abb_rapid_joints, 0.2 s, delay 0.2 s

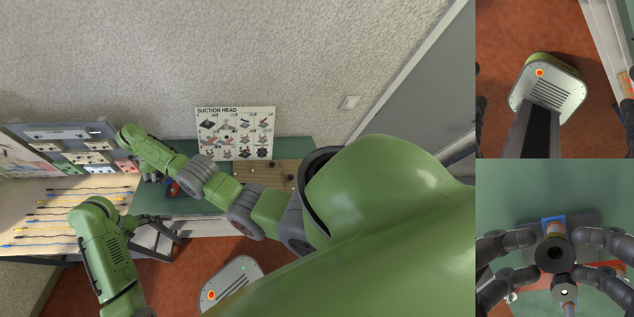R joints -22 43 37 15 141 116 -155, 631 28 107, 0 -1 -100, 75 -66 0, 27, tips 18 -21 131, 18 21 131, -18 21 131, -18 -21 131. L joints -1 -30 72 69 122 145 -118, 435 191 70, 0 0 -100, 48 -88 0, 126, tips 18 74 147, 18 -74 147, -18 -74 147, -18 74 147. Torso joints 755. Base. Head -35 52. Camera 96 -42 745, 51 -36 -79, -57 -82 0
T_ROB_R: MoveAbsJ [-22.4,42.8,36.6,15.0,141.0,115.9,-155.2], vmax, fine, tool0;
T_ROB_R: g_MoveTo 26.9;
T_ROB_R: Set_thumb [17.9,-21.5,131.1];
T_ROB_R: Set_index [18.4,21.5,130.7];
T_ROB_R: Set_middle [-18.4,21.5,130.7];
T_ROB_R: Set_ring [-18.4,-20.8,130.8];
T_ROB_L: MoveAbsJ [-1.2,-30.0,72.1,69.2,122.3,144.9,-117.9], vmax, fine, tool0;
T_ROB_L: g_MoveTo 126.1;
T_ROB_L: Set_thumb [18.4,74.0,146.6];
T_ROB_L: Set_index [18.4,-74.1,146.5];
T_ROB_L: Set_middle [-18.4,-74.1,146.5];
T_ROB_L: Set_ring [-18.4,74.1,146.5];
Set_torso [754.7];
Set_base [0.0,0.0,0.0];
Set_head [-34.9,51.6];

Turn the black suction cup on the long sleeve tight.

T_ROB_R: MoveAbsJ [-22.3,42.0,37.2,15.6,141.2,116.1,-154.3], vmax, fine, tool0;
T_ROB_R: g_MoveTo 17.1;
T_ROB_R: Set_thumb [17.9,-16.5,131.1];
T_ROB_R: Set_index [18.4,16.5,130.7];
T_ROB_R: Set_middle [-18.4,16.5,130.7];
T_ROB_R: Set_ring [-18.4,-15.8,130.8];
